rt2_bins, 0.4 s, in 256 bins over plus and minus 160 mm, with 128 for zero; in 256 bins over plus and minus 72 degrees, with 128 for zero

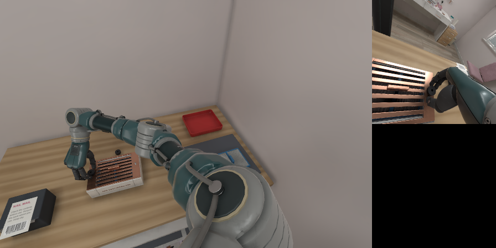R 590 -241 82, -1 -1 -100, -30 95 -1, 27, tips 16 26 124, 24 69 126, 6 67 126, -10 42 56, -22 41 51. Base. Head -64 44. Camera 91 -78 693, 31 -65 -69, -90 -43 0

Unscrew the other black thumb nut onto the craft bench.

0 126 127 128 128 127 48 165 127 128 128 128 127 128 128 128 128 128 128 131 128 127 132 128 128 128 128 128
